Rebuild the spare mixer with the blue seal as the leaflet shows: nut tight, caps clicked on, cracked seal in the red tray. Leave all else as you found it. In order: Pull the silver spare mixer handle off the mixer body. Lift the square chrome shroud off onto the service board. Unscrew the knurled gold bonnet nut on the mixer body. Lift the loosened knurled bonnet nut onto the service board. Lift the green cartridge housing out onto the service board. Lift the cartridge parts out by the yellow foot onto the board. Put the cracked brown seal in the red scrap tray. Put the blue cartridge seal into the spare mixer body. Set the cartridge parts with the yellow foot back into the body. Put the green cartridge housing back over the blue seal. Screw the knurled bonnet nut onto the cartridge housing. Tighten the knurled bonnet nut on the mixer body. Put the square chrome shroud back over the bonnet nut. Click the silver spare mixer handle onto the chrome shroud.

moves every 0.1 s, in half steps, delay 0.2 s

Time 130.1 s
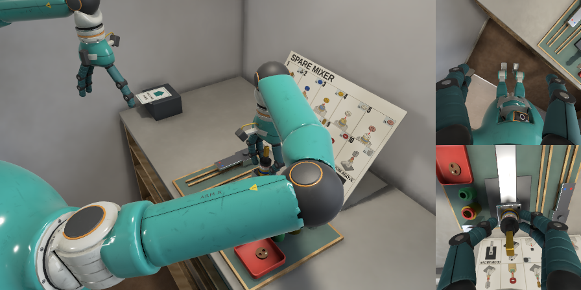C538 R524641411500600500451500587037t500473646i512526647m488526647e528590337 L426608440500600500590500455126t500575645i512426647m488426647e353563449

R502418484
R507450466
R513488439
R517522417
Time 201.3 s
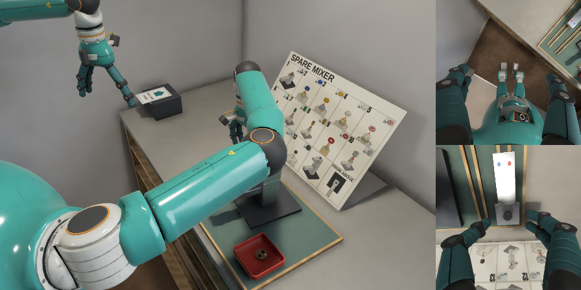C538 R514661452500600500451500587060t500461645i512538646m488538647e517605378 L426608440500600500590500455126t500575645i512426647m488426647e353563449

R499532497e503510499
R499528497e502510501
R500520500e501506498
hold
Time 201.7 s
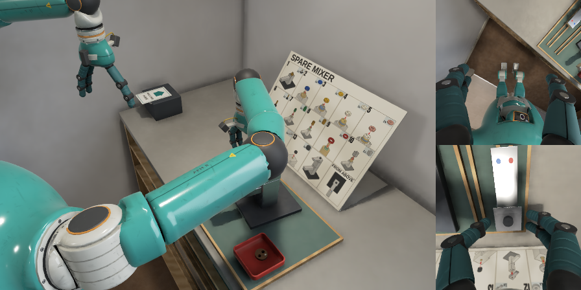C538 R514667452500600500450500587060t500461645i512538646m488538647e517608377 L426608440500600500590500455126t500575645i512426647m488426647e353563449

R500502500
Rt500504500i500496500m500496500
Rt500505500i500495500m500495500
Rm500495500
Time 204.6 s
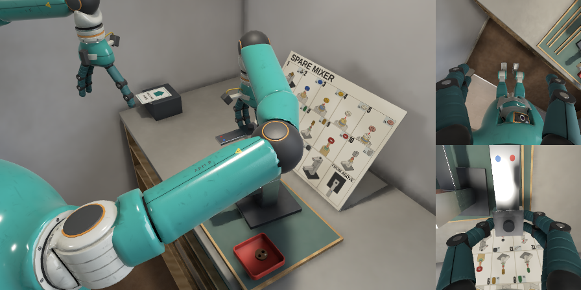C538 R517636439500600500455500589041t500471645i512529646m488529646e522593366 L426608440500600500590500455126t500575645i512426647m488426647e352562449

R522446421497504501500
R521456418497504501500
R518476425500502500500
R517494438
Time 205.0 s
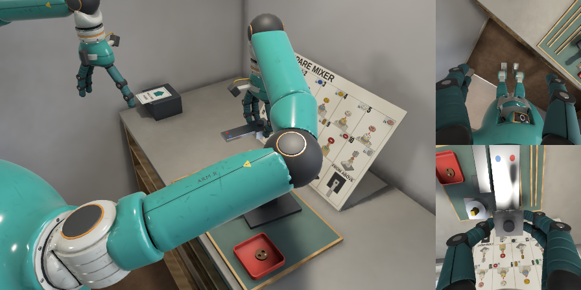C538 R522622423500600500459500591041t500471645i512529646m488529646e526588352 L426608440500600500590500455126t500575645i512426647m488426647e352562449

R511506461
R504512484
R501510496
R501506498
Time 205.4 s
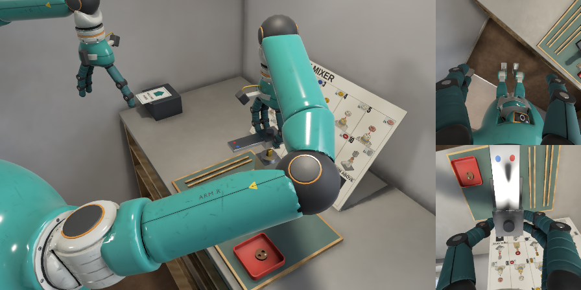C538 R525620410500600501460499591041t500471645i512529646m488529646e528588339 L426608440500600500590500455126t500575645i512426647m488426647e352562449

hold
hold
hold
hold
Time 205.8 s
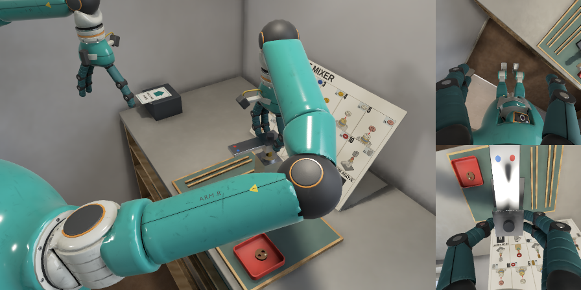C538 R525621409500600500459500591041t500471645i512529646m488529646e528588338 L426608440500600500590500455126t500575645i512426647m488426647e352562449

hold
R500508500499500504500
R500518500500500506500
R502518501
R503512499
R500510500
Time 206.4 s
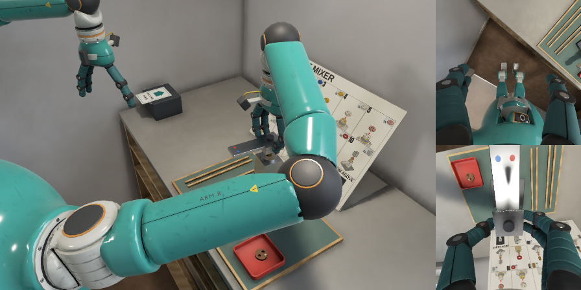C538 R525623409498600500459499591041t500471645i512529646m488529646e528589338 L426608440500600500590500455126t500575645i512426647m488426647e352562449

R498510499
R500508500
hold
hold
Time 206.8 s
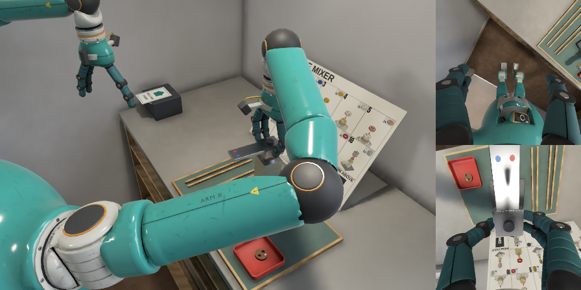C538 R525626409498600500459499591041t500471645i512529646m488529646e529589337 L426608440500600500590500455126t500575645i512426647m488426647e352562449

hold
R500506500
R500514500
R500518500
R500518500
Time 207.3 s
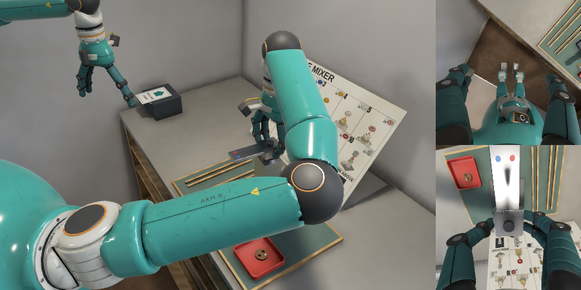C538 R525627409498600500459499591041t500471645i512529646m488529646e529590337 L426608440500600500590500455126t500575645i512426647m488426647e352562449

R500522500
R500528500
Re498498493
hold
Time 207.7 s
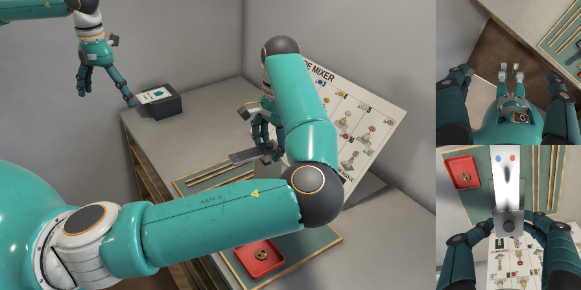C538 R525629409498600501459498591041t500471645i512530646m488529646e529590336 L425608440500600500590500455126t500575645i512426647m488426647e352562449

hold
hold
R502516501
R502506501
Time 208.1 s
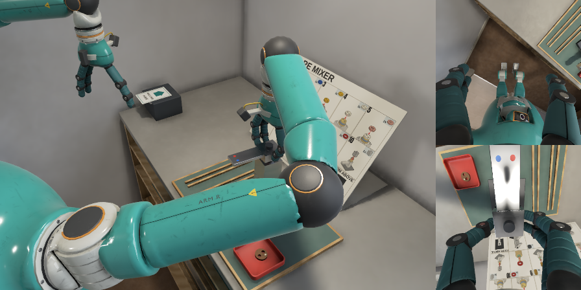C538 R525629409498600501459498591041t500471644i512530646m488529646e528589336 L425608440500600500590500455126t500575645i512426647m488426647e353563449

R502498501
R500492500
R500490500
hold
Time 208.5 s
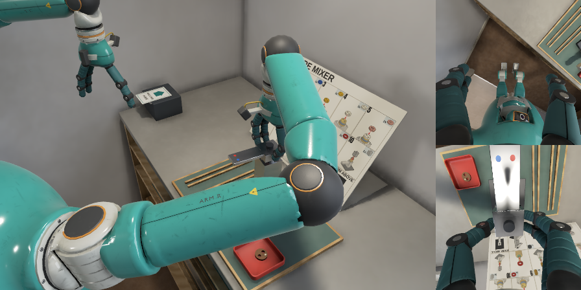C538 R525629409498600500459499591041t500471644i512530646m488529646e528589337 L426608440500600500590500455126t500575645i512426647m488426647e353563449

hold
R500496500t500519494i500485496m500485496
R500500500t500501500i500499500m500499500
Rt500499500i500501500m500501500
Rt500498500i500503500m500502500
Rt500497500i500503500m500503500
Rt500493500i500507500m500507500
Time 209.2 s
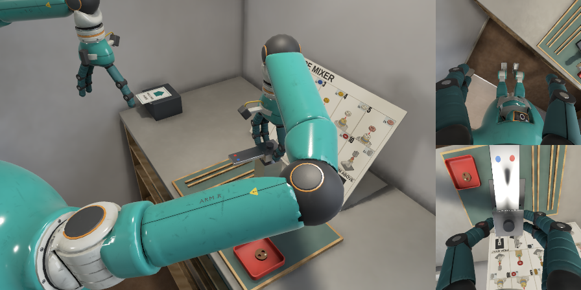C538 R525628409498600500459499591045t500469645i512531647m488531647e528589336 L426608440500600500590500455126t500575645i512426647m488426647e353563449

Rt500493500
hold
hold
R500472500
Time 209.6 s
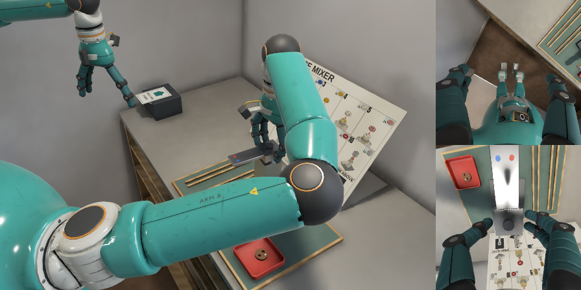C538 R525628409498600500459499591056t500463645i512537647m488536647e528589337 L426608440500600500590500455126t500575645i512426647m488426647e353563449

R496442499
R486428492
R475428486500498500500
R467432481
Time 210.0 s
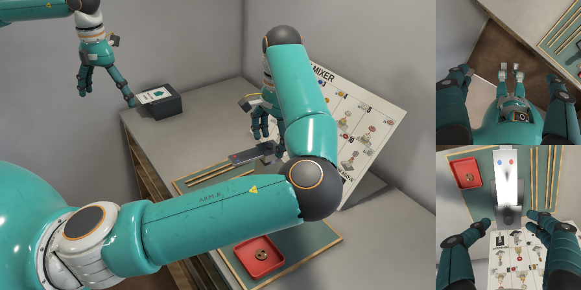C538 R525622409498600500459499591060t500461645i512538647m488538647e528588338 L426608440500600500590500455126t500575645i512426647m488426647e353563449

R462444477e491474495
R470464482e493476491
R481480488e495484492
R491492495
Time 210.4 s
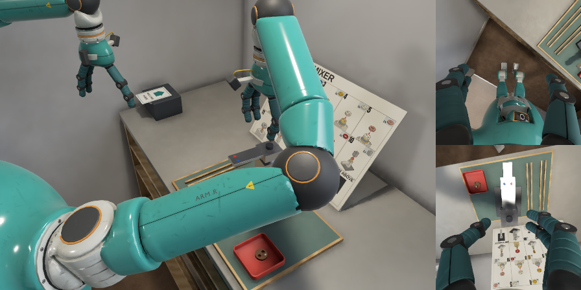C538 R518608405498600501459499591060t500461645i512538647m488538647e526583338 L426608440500600500590500455126t500575645i512426647m488426647e353563449

R496496499
R498496499
hold
hold
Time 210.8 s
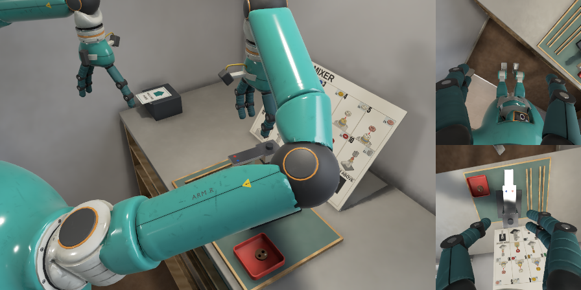C538 R516605403498600500459499591060t500461645i512538647m488538647e526581337 L426608440500600500590500455126t500575645i512426647m488426647e353563449

hold
hold
hold
hold
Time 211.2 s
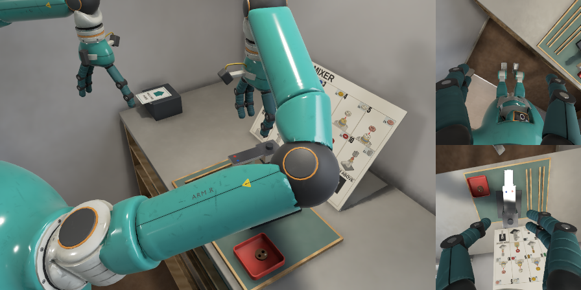C538 R515604403498600500459499591060t500461645i512538647m488538647e525581337 L426608440500600500590500455126t500575645i512426647m488426647e353563449

hold
hold
hold
hold
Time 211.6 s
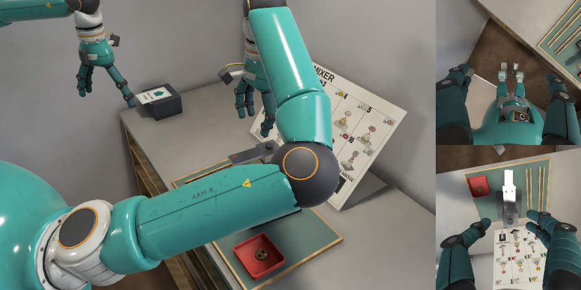C538 R515604403498600500459499591060t500461645i512538647m488538647e525581337 L426608440500600500590500455126t500575645i512426647m488426647e353563449

done
